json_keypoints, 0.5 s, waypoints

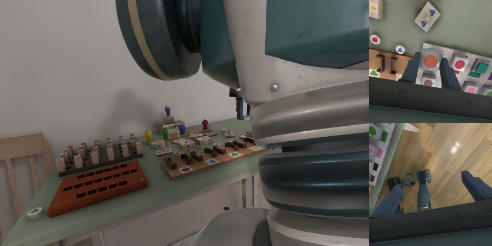R 384 -271 235, 0 0 -100, 0 -100 0, 110. L 425 111 90, 6 7 -100, 72 -70 0, 36. Base. Camera -239 80 211, 91 37 -20, 36 -93 -10
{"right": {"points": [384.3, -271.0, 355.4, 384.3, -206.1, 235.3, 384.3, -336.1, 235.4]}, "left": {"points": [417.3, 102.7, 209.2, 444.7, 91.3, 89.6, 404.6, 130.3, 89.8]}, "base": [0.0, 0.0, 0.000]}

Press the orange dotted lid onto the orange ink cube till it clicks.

{"right": {"points": [384.1, -271.1, 355.7, 384.1, -206.1, 235.7, 384.1, -336.1, 235.7]}, "left": {"points": [417.7, 79.0, 167.4, 442.0, 70.7, 47.9, 409.1, 102.9, 47.8]}, "base": [0.4, -0.3, 0.000]}
